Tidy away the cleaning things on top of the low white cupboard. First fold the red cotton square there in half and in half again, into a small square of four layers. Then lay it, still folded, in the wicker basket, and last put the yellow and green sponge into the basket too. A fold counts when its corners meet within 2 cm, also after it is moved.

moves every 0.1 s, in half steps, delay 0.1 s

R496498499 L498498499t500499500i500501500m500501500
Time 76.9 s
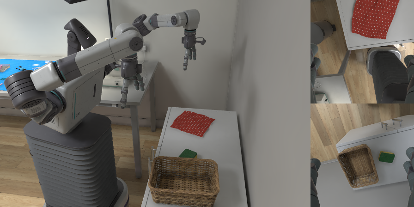C530 R476629490500600500537500593126t500425646i512574647m488574647e395599449 L543643604500600500463500407126t500575645i512426647m488426647e480610672

R486500491 L497502497500510500500t500494500i500506500m500506500
R467504477 L495512490500526500500t500488500i500512500m500512500
R445508460 L495524484500542500500t500488500i500512500m500512500
R427510446e448548450 L494532477500556500500t500490500i500511500m500511500
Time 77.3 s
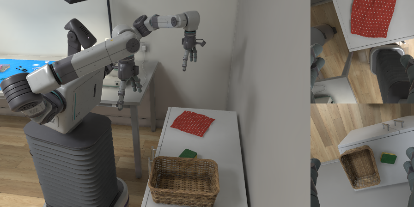C530 R470631485500600500537500593126t500425646i512574647m488574647e390601445 L543646602500600500448500415110t500564646i512437647m488437647e481611672

R418512439 L493536475500566500500t500493500i500511500m500511500
R417514438 L494540473500570500500t500495500i500511500m500511500e516514490
R429510451 L495540475500568500500t500495500i500511500m500511500e516514490
R444508464 L495540475498570499500t500494500i500511500m500511500e515516492
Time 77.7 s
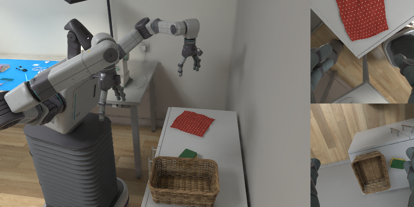C530 R453634472500600500537500593126t500425646i512574647m488574647e376613435 L542655596500600501411500455087t500556646i512451647m488451647e484615671

R469504480e486528485 L495540475498570499500t500493500i500511500m500511500e518518489
R486500491 L495542475498570499500t500492500i500511500m500511500e519518487
L495542475500570500500t500491500i500512500m500512500e519518487
R499496502 L495542475500572500500t500491500i500512500m500512500e519520487
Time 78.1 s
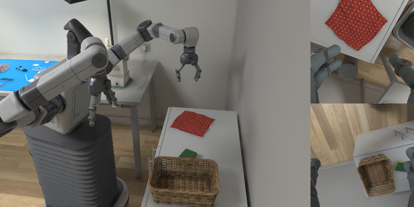C530 R450634470500600500537500593126t500425646i512574647m488574647e373616433 L542665590500600500400500505065t500546646i512465647m488465647e487618670

L494538477500570500500t500491500i500511500m500511500e517516484
L493540475500570500500t500491500i500506500m500506500e517518484
L496540474498572499500t500489500i500504500m500504500e517520486
L495540475498570499500t500488500e518518483
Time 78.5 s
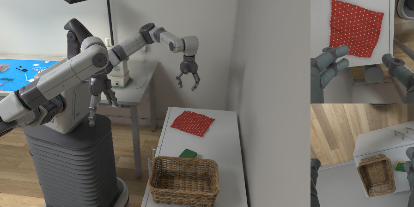C530 R450634470500600500537500593126t500425646i512574647m488574647e373616433 L541674585500600500415500553045t500535646i512473647m488473647e490622667

L495542475500570500500t500496499i500505499m500505499e516516482
L495540475500570500500t500489496i500511497m500511497e517516480
L495540475500570500500t500497499i500501499m500501499e517518480
L495540475498570499500i500497501m500497501e517518480
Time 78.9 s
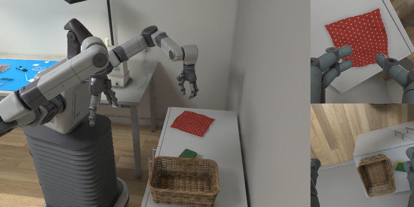C530 R450634470500600500537500593126t500425646i512574647m488574647e373616433 L541682580500600500447500585029t500526644i512480645m488480645e493625664

L495540475498572499500
L495538475500572500500i500497501m500497501
L495542475500570500500t500500501
L496546474498572499500
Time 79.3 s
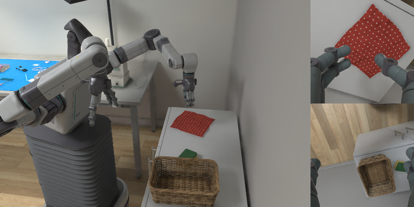C530 R450634470500600500537500593126t500425646i512574647m488574647e373616433 L540691574500600500496500600036t500527645i512475647m488474647e496630661

L495556475498570499500e515522478
L494568477501570498500e515526478
L495582482501558498500e515530478
L496592486500540500500e514536481
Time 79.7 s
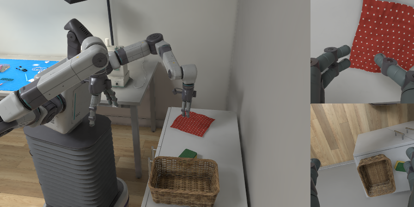C530 R450634470500600500537500593126t500425646i512574647m488574647e373616433 L539708569500600500546500589036t500527646i512474647m488474647e499635657

L498584493498520499500e514536483
L498568499498508499500e510530488
L497540501
hold
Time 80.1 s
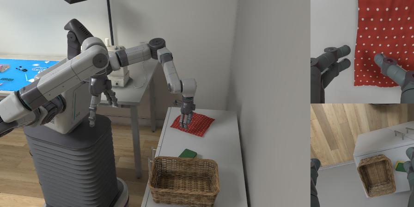C530 R450634470500600500537500593126t500425646i512574647m488574647e373616433 L539720568500600500551500586036t500527646i512474647m488474647e501641655

hold
hold
L499498502
hold
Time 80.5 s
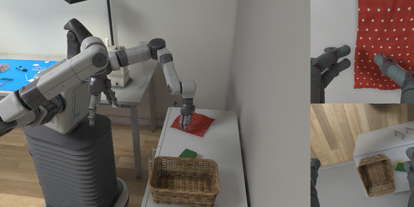C530 R450634470500600500537500593126t500425646i512574647m488574647e373616433 L539721568500600500551500586036t500527646i512474647m488474647e501641655

hold
R497494503 L499496504
hold
hold
L497496501
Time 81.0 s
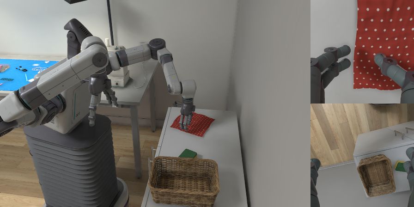C530 R450634470500600500537500593126t500425646i512574647m488574647e373616433 L539721568500600500551500586036t500527646i512474647m488474647e501641656

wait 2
L500502500
L500506500
L501510498
L503510499
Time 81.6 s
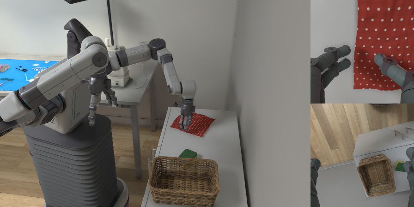C530 R450634470500600500537500593126t500425646i512574647m488574647e373616433 L539722568500600500551500586036t500527646i512474647m488474647e501642655

L503510499
L500508500
L497508501
L497508501
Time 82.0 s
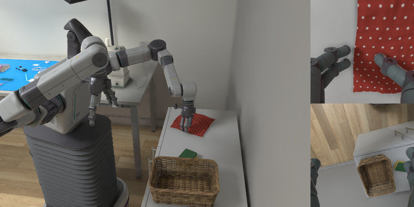C530 R450634470500600500537500593126t500425646i512574647m488574647e373616433 L540724568500600500551500586036t500527646i512474647m488474647e501643654

L497510501
L499510502
L499510502
L499508502
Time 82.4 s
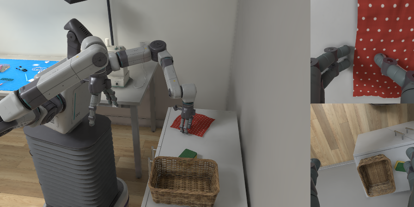C530 R450634470500600500537500593126t500425646i512574647m488574647e373616433 L540727567500600500551500586036t500527646i512474647m488474647e502644654

L497498501
hold
hold
hold
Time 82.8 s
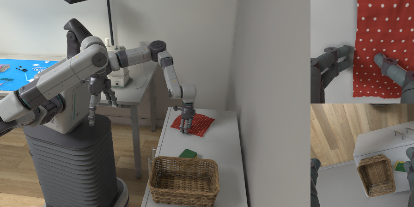C530 R450634470500600500537500593126t500425646i512574647m488574647e373616433 L540727567500600500551500586036t500527646i512474647m488474647e502644654

hold
hold
Lt500495500i500505500m500505500
hold
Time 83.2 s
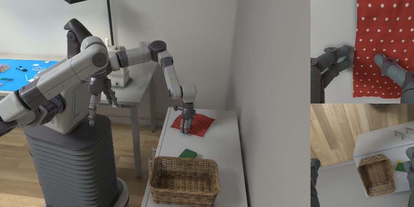C530 R450634470500600500537500593126t500425646i512574647m488574647e373616433 L540727567500600500551500586034t500526646i512475647m488475647e502644654

Lt500495500i500505500m500505500
Lt500495500i500505500m500505500
Lt500495500i500505500m500505500
Lt500495500i500505500m500505500
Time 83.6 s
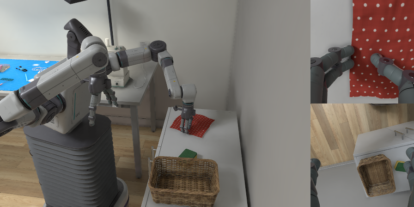C530 R450634470500600500537500593126t500425646i512574647m488574647e373616433 L540727567500600500551500586021t500520645i512481647m488481647e502644654

Lt500495500i500505500m500505500
L499500502t500495500i500505500m500505500
L499502502t500495500i500505500m500505500
L497502501t500495500i500505500m500505500
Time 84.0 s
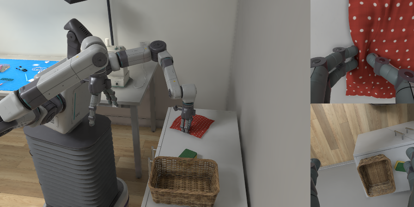C530 R450634470500600500537500593126t500425646i512574647m488574647e373616433 L540727567500600500551500586010t500514645i512487647m488487647e502644654

Lt500496500i500505500m500505500
Lt500496500i500505500m500505500
L499504502t500496500i500505500m500506500
Lt500496501i500506500m500506500
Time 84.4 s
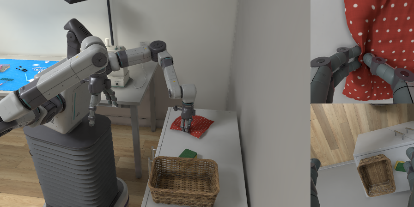C530 R450634470500600500537500593126t500425646i512574647m488574647e373616433 L540727567500600500551500586000t500509645i512492647m488491647e502644654

L499504504t500496501i500506500m500506500
Lt500495500i500506500m500506500
L499504504t500498499i500503499m500503499
L499504504t500493497i500506497m500507497
Lt500489495i500509496m500510496
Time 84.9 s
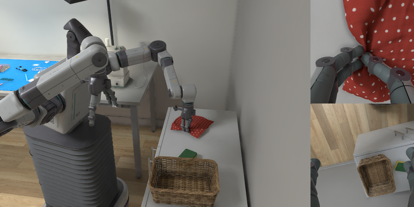C530 R450634470500600500537500593126t500425646i512574647m488574647e373616433 L540726567500600500551500586000t500507646i512495648m488495648e502644654

L499502504t500488495i500510496m500510496
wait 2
L503482511497500503500
L509460519492500506500
L516442530485500508500
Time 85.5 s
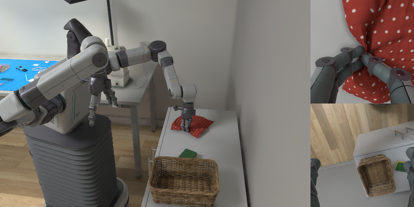C530 R450634470500600500537500593126t500425646i512574647m488574647e373616433 L541723569498600497551503586000t500506646i512495648m488495648e501643657

L519442539479500512500
L525450548474500515500
L528464551469500518500e479508546
L530480553469500520500
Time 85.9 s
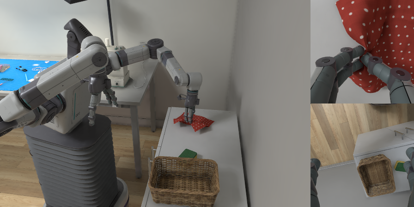C530 R450634470500600500537500593126t500425646i512574647m488574647e373616433 L545714576490598482550520584000t500506646i512495648m488495648e496644668

L528492551469500520500
L525508548469500518500
L526516546469500518500
L527528548469500518500
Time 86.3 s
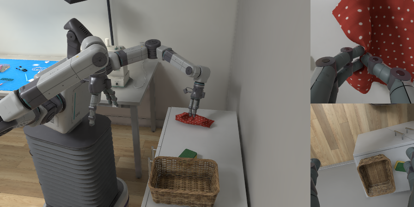C530 R450634470500600500537500593126t500425646i512574647m488574647e373616433 L551713586477589461546546576000t500506646i512495648m488495648e493649674

L525538548469500518500
L520540542474500515500
L516534530482500511500
L508518515
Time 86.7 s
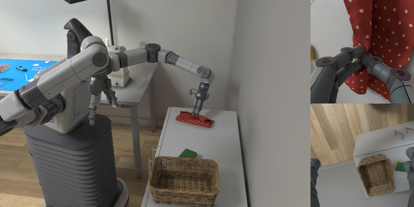C530 R450634471500600500537500593126t500425646i512574647m488574647e373616433 L556721595467576444539565565000t500506646i512495648m488495648e493656674

L501504504497500501500
hold
hold
hold
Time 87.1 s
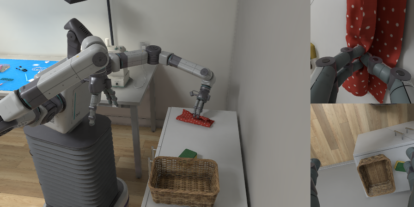C530 R450634470500600500537500593126t500425646i512574647m488574647e373616433 L556723596465574442538567564000t500506646i512495648m488495648e493657674

hold
L498496499
hold
L496496499
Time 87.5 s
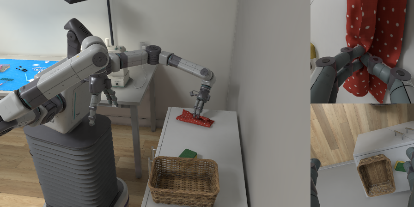C530 R450634470500600500537500593126t500425646i512574647m488574647e373616433 L557723596465574443538567564000t500506646i512495648m488495648e493657674

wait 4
Lt500491495i500507496m500507496
Lt500502498i500497498m500497498
Lt500513499i500487499m500487499
Lt500517500i500483500m500483500
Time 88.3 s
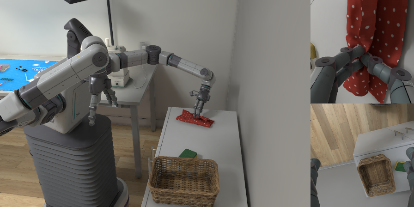C530 R450634470500600500537500593126t500425646i512574647m488574647e373616433 L556723595465574443538567564000t500509645i512492646m488492646e493657674

Lm500485500
Lm500492500
hold
hold
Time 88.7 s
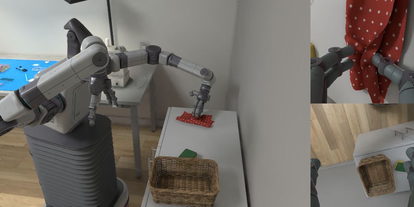C530 R450634470500600500537500593126t500425646i512574647m488574647e373616433 L556723595465574443538567564027t500523646i512479647m488479646e493657674

L499484504506498495500e503486499
L504462508518498491500e499472502
L502448501529488488500e499464504
L495452484539474489500e494462505
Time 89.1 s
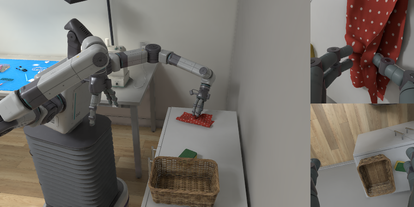C530 R450634471500600500537500593126t500425646i512574647m488574647e373616433 L557718596469580448539560569028t500523646i512478647m488478646e492652676

L487466467543460490500e499466497
L483484453538450493500e507470485
L480496443531444493500
L480504443527442494500
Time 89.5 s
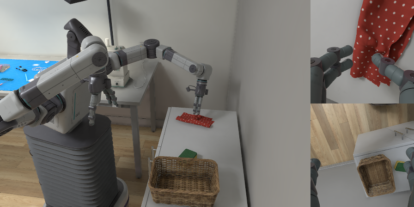C530 R450634470500600500537500593126t500425646i512574647m488574647e373616433 L555714589488593466517535592028t500523646i512478647m488478646e492645675

L479522447521448492500
L481542454515458492500
L484552470510474495500
L490546484e513508477
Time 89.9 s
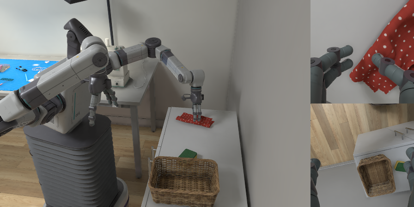C530 R450634470500600500537500593126t500425646i512574647m488574647e373616433 L552720579502598479487521597028t500523646i512478647m488478646e496645669

L495528494e509506486
L497512501e504502493
L497488501506496502500
L498464499515492505500
